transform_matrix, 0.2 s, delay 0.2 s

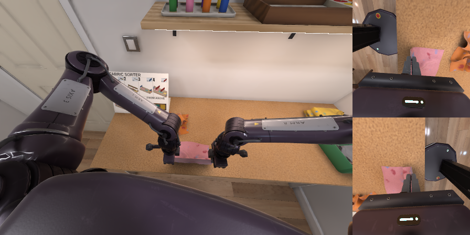R 348 -121 105, 0 0 -100, -98 -18 0, 2. L 306 97 104, 0 0 -100, 98 19 0, 2. Base. Camera 127 18 728, 57 15 -81, 26 -97 0
right matrix: 0.185 -0.983 0.002 0.348 -0.983 -0.185 0.004 -0.121 -0.003 -0.003 -1.000 0.105; gripper: 0.002
left matrix: -0.186 0.983 0.003 0.306 0.983 0.186 -0.001 0.097 -0.001 0.003 -1.000 0.104; gripper: 0.002
base: 0.000 0.000 0.000

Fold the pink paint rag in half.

right matrix: 0.185 -0.983 -0.006 0.343 -0.983 -0.185 -0.007 -0.123 0.006 0.007 -1.000 0.106; gripper: 0.000
left matrix: -0.185 0.983 -0.007 0.302 0.983 0.185 -0.004 0.096 -0.002 -0.008 -1.000 0.105; gripper: 0.000
